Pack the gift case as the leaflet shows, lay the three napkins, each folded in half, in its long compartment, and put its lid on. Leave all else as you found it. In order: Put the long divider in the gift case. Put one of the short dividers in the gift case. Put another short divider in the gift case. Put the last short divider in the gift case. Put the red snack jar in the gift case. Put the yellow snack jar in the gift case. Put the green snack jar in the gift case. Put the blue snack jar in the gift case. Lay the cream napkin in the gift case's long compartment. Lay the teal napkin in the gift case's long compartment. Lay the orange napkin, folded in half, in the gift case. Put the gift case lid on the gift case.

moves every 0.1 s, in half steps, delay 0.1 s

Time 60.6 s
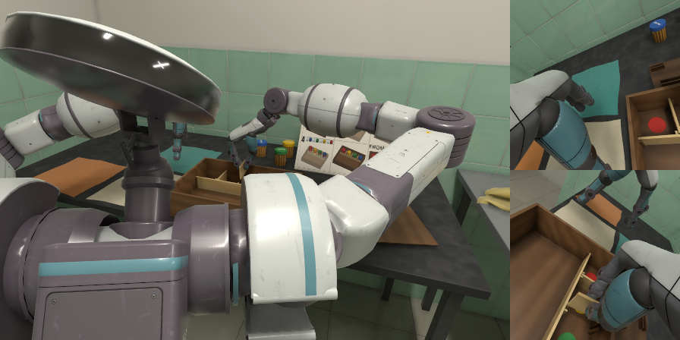C526 R492612492500600500405500532000t522547653i531565655m507567654e605556416 L440597496500600500507500400119t522514652i530370654m506370654e338577429

hold
hold
R500502502
R500504502500502502500
R501506504498504502500
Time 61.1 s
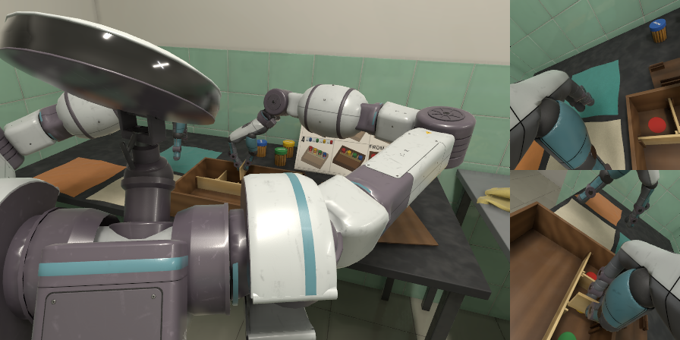C526 R492612493500600500405500532000t522547653i531565655m507567654e605556416 L440597496500600500507500400119t522514652i530370654m506370654e338577429

R501508506499506504500
R501510506
R501510504500504502500
R500506502
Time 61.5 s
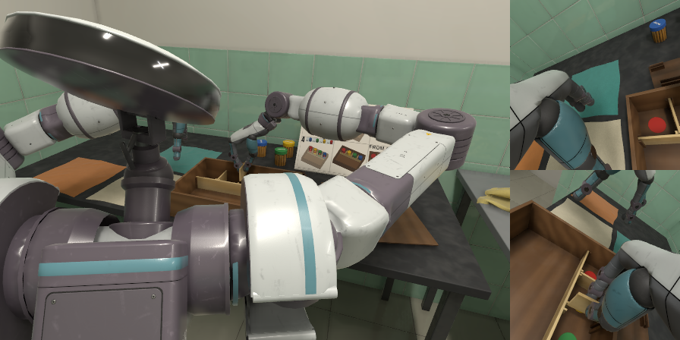C526 R492614493498600499406498535000t522547653i531565655m507567654e605557415 L440597496500600500507500400119t522514652i530370654m506370654e338577429

R500504500
hold
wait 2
R500502500
R500504500
